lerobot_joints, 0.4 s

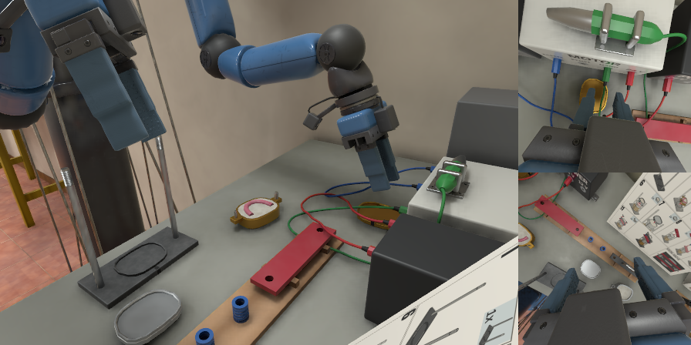R joints 4 1 137 5 -112 -49, 457 -226 259, 42 5 -91, 68 -68 27, 94. L joints -12 12 90 -4 -77 9, 593 125 94, 42 -2 -91, -4 -100 0, 32. Torso joints 802. Base. Camera 737 -407 354, -55 72 -42, 80 59 -4
{"right_j1.pos": 4.3, "right_j2.pos": 0.6, "right_j3.pos": 136.6, "right_j4.pos": 5.2, "right_j5.pos": -112.5, "right_j6.pos": -48.7, "right_grip.pos": 100, "left_j1.pos": -11.6, "left_j2.pos": 11.6, "left_j3.pos": 90.1, "left_j4.pos": -3.8, "left_j5.pos": -77.1, "left_j6.pos": 9.2, "left_grip.pos": 34, "t1.pos": 802.4, "forward.pos": 0.0, "left.pos": 0.0, "turn_left.pos": 0.0}

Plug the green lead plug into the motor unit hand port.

{"right_j1.pos": 4.3, "right_j2.pos": 0.6, "right_j3.pos": 136.5, "right_j4.pos": 5.2, "right_j5.pos": -112.5, "right_j6.pos": -48.7, "right_grip.pos": 100, "left_j1.pos": -13.6, "left_j2.pos": 2.3, "left_j3.pos": 110.4, "left_j4.pos": -4.5, "left_j5.pos": -88.5, "left_j6.pos": 10.4, "left_grip.pos": 34, "t1.pos": 802.4, "forward.pos": 0.0, "left.pos": 0.0, "turn_left.pos": 0.0}
